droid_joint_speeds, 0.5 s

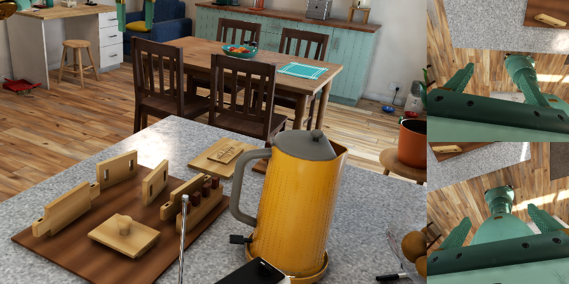R joints 136 19 -91 94 -91 123 -144, 345 -45 447, 0 0 -100, 0 -100 0, 110. L joints 134 61 -112 91 156 -130 69, 441 393 356, -1 0 -100, -11 -99 0, 89. Torso joints 426. Base. Camera 1222 -514 568, -44 79 -42, 85 52 8

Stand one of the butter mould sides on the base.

[0.00, 0.00, 0.00, 0.00, 0.00, 0.00, 0.00, 0.00, -0.74, 0.28, 0.36, -0.04, -0.66, 0.41, -1.59, 0.72, 0.000, 0.000, 0.000, 0.000]
